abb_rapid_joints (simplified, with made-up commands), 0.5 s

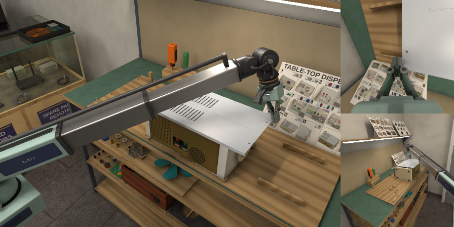R joints 39 107 286 286 -15 -92 138, 819 -706 202, 2 -36 -93, 0 93 -36, 0. Torso joints 486. Base. Camera -32 -926 829, 61 52 -60, 63 -77 -2
MoveAbsJ [39.2,106.8,286.2,286.3,-15.3,-92.4,138.0], v10, fine, tool0;
g_MoveTo 0.0;
Set_torso [486.4];
Set_base [0.0,0.0,0.0];

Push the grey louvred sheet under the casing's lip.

MoveAbsJ [37.2,106.9,272.4,272.5,-15.7,-93.2,140.0], v150, fine, tool0;
Set_base [0.1,0.0,0.0];
